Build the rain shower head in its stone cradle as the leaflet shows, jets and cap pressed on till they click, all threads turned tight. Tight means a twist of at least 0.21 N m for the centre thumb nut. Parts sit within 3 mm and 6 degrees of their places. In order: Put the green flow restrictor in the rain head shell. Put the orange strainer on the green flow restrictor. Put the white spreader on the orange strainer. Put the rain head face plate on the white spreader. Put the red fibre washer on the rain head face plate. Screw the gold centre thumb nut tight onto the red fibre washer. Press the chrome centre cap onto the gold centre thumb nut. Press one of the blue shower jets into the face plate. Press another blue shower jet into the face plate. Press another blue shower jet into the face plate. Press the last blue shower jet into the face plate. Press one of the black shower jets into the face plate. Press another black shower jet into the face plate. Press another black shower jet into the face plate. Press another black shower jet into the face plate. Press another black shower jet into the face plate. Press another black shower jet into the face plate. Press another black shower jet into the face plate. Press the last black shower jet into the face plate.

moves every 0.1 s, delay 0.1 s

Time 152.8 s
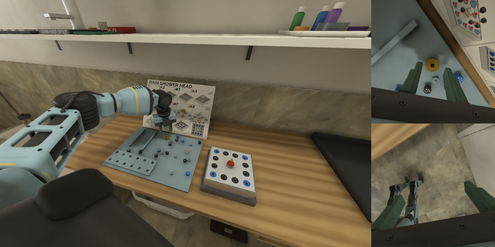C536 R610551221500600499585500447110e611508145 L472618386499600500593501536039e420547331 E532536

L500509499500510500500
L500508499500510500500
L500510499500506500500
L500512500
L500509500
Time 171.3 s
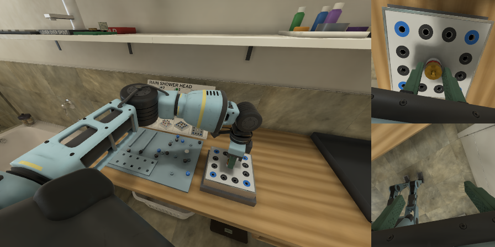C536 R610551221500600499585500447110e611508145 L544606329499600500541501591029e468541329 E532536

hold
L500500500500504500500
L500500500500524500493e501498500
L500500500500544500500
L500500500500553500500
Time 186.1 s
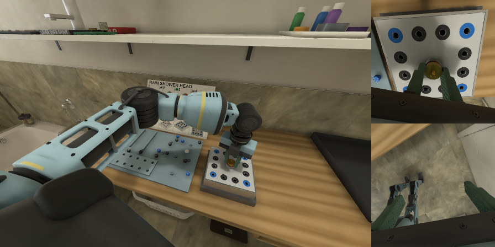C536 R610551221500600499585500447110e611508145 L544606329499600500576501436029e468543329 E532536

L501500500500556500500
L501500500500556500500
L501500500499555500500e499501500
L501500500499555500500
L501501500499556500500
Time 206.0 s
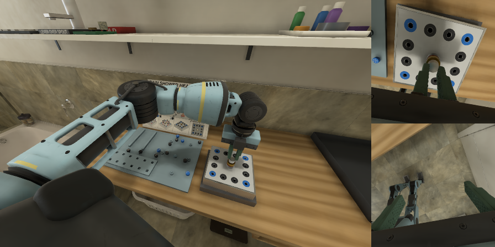C536 R610551221500600499585500447110e611508145 L544598329499600500594501467001e467538329 E532536

hold
hold
L500501500
L500505500
L500509500
L500511500
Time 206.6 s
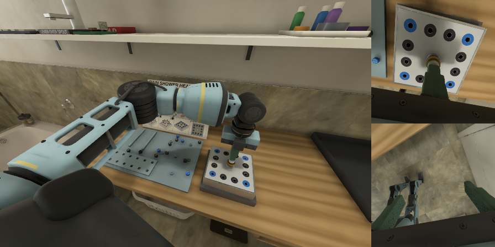C536 R610551221500600499585500447110e611508145 L544599329499600500594501467000e467539329 E532536

L500512500
L500516500
L500520500
hold
hold
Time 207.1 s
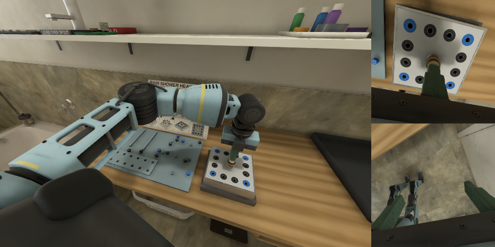C536 R610551221500600500585500447110e612508146 L544599329500600501594500467000e468540330 E532536

hold
hold
L500509500
L500499499499500501530e500495499
L500497499
hold
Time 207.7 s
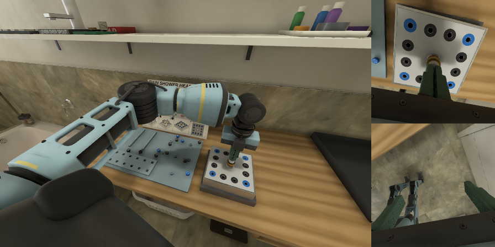C536 R610551221500600499585500447110e611508145 L544599329499600500594501467017e467538329 E532536

hold
L500499500
hold
L500501501
L500508500
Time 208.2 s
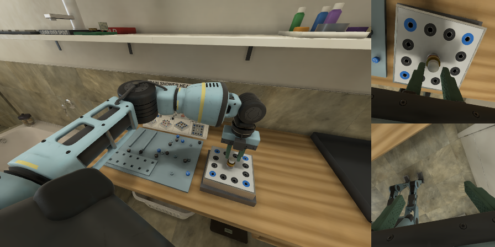C536 R610552221500600499585500447110e611508145 L544598329499600500594501467030e467538329 E532536

L500515500500500500470
L500512500
hold
hold
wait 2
L500501500
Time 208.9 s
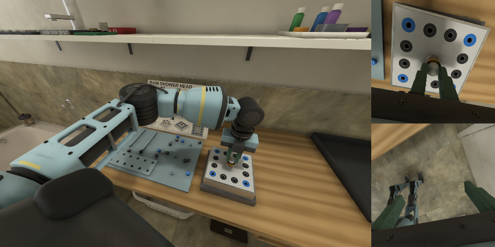C536 R610552221500600499585500447110e612508146 L544602329499600500594501467020e468540329 E532536

L500499500
hold
hold
hold
L500499500500500500510
hold
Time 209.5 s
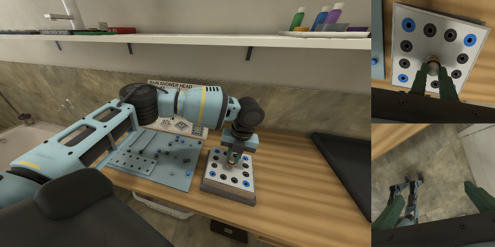C536 R610552221500600499585500447110e611508145 L544602329499600500594501467020e468540329 E532536

L500499500
hold
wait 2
L500494500
L497488500500500500497
L485490500
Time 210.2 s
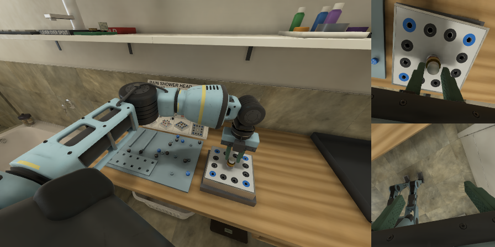C536 R610552221500600499585500447110e611508145 L544600329499600500594501467030e468540329 E532536

L471499499500499500500
L458510499e459501510
L452518499500498500500e453504509
L450521499e452507506
L450522498499498500500
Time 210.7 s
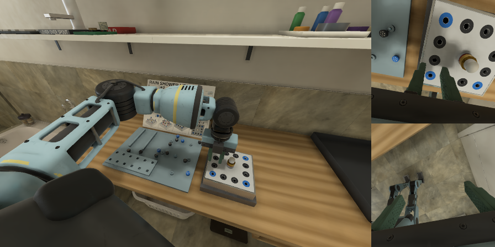C536 R610551221500600499585500447110e611508145 L525603328499600500595501469027e451539333 E532536

L452523498499498500500
L457524499
L468523499
L480520499
L490512500500499501500
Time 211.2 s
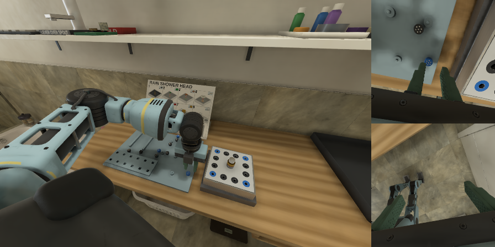C536 R610552221500600499585500447110e612509145 L503615327500600499596500471027e429545333 E532536

hold
L500501500500500500500
hold
L500501500
L501506500
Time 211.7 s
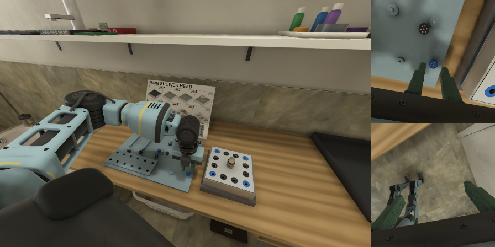C536 R610552221500600499585500447110e611508145 L501617328499600500596501471027e426547333 E532536

L501512501
L500514501
L500512500
L500508500e502500501
L500503500
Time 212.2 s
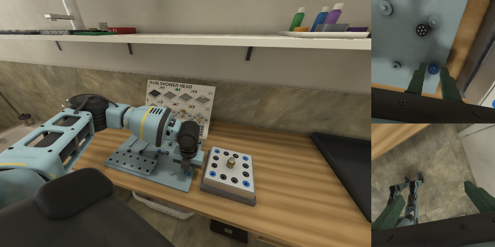C536 R610552221500600499585500447110e611508145 L501623328499600499596501471027e427550333 E532536

hold
L500499500500500500472
hold
hold
hold
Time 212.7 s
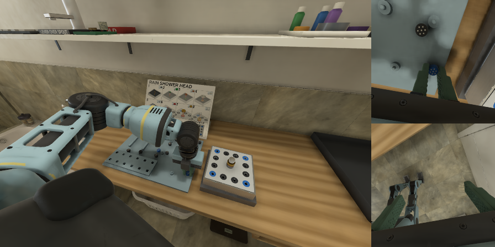C536 R610551221500600499585500447110e611508145 L501623327499600499596501471016e427548333 E532536

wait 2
L500490500
L501480501
L505474503
L511473506
L521474512500501500500
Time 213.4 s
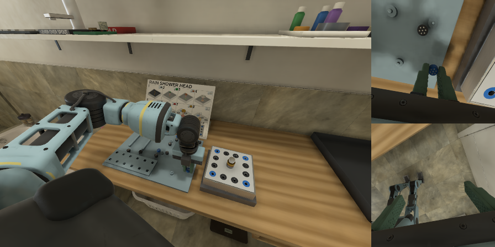C536 R610551221500600499585500447110e611508145 L502616328499600500596501471016e427546333 E532536

L530476518
L536480522500501500500e535489502
L538483523500502500500
L538486523501502500500
L538489523501502500500
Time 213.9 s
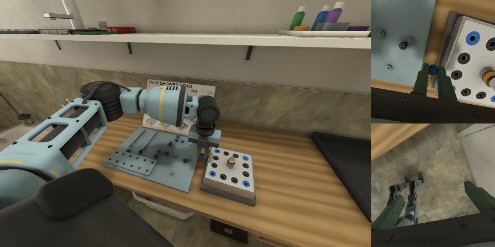C536 R610551221500600499585500447110e611508145 L518604338499600499595501469016e442540334 E532536

L534498521
L528507517
L517514510
L507515505
L501511502
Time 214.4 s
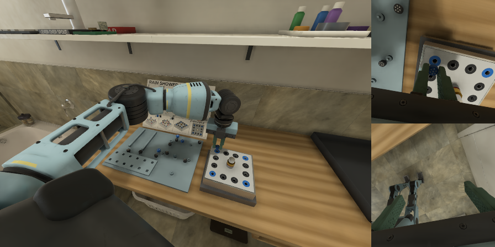C536 R610551221500600499585500447110e611508145 L534604347499600499595501467016e459542332 E532536

hold
hold
hold
L500502500e499497499
L500504499
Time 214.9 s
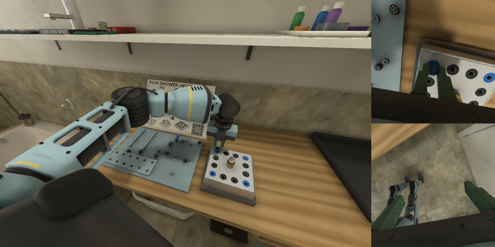C536 R610551221500600499585500447110e611508145 L534607348499600500595501467016e460544332 E532536

L501505499500501500500
L500508500
L500508500
L500510500
L500510499
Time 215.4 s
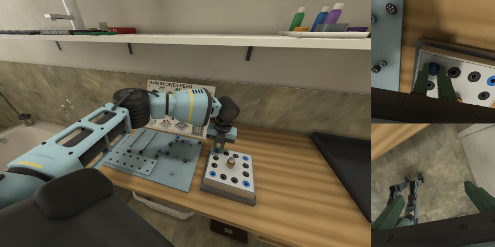C536 R610552221500600499585500447110e612508145 L535610348499600500594501467016e461545332 E532536

L500513499
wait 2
L500513499
hold
L500512499499500500500
L500506499
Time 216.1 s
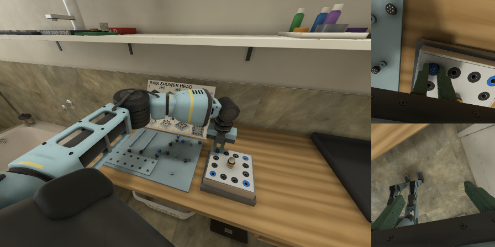C536 R610552221500600499585500447110e612509146 L535610348499600501594501467016e461545332 E532536

L500500499
L500499499
hold
hold
hold
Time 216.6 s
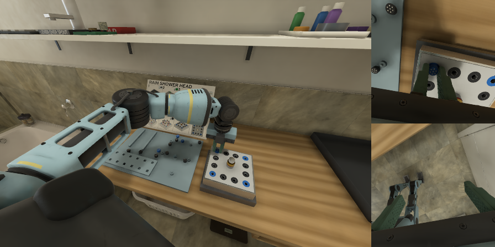C536 R610551221500600499585500447110e611508145 L534610348499600500594501467016e460545332 E532536

L500499499499500500510
hold
hold
hold
hold
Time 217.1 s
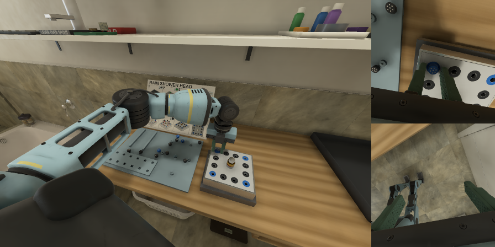C536 R610552221500600499585500447110e611508145 L535610348499600499594500467026e460545332 E532536

hold
L500493500
L499486501
L492482507
L483484514
L473492523e478493504
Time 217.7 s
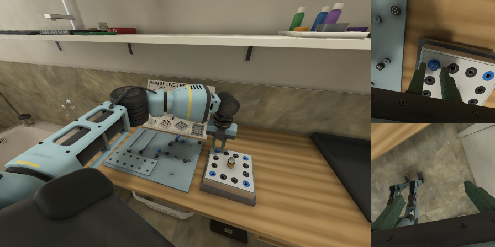C536 R610552221500600499585500447110e611508145 L533605349499600500594500467026e459543332 E532536

L465501529500499500500e473496504
L462508531
L462510532500499500500
L461513532500498501500
L462511533
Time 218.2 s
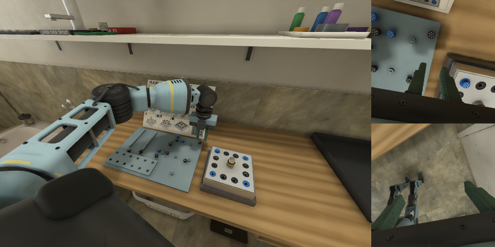C536 R610552221500600499585500447110e612508145 L516605364500600499595500468026e445543334 E532536

L462511532501499500500
L462512532501499500500e482504500
L464513530500499500500e487504500
L469513527500499500500e491506499
L476515520
